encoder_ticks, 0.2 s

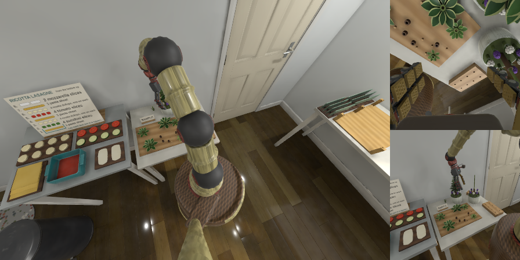R joints 28 27 20 79 -11 72 -29, 516 -307 263, -35 -1 -94, 11 -99 -3, 113. Torso joints 243. Base. Camera 14 130 959, 27 -43 -86, -84 -54 0
2362,2352,2280,2947,1928,2866,1712,113,243,0,0,2048

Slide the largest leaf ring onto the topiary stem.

2328,2375,2291,2943,1903,2837,1654,113,243,0,0,2048
